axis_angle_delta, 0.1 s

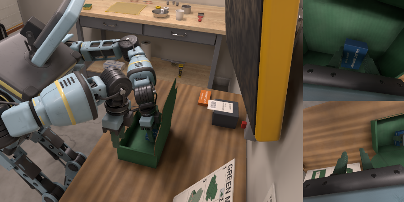R 551 -207 226, -1 -1 -100, -2 100 -1, 32. L 600 37 37, 21 2 -98, -1 100 2, 49. Base. Camera 802 -722 803, -22 77 -60, 95 30 3

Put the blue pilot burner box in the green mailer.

right position: 0.0 0.0 0.0
left position: 0.0 0.0 -1.7; gripper: 5.9
base: 0.0 0.0 0.0
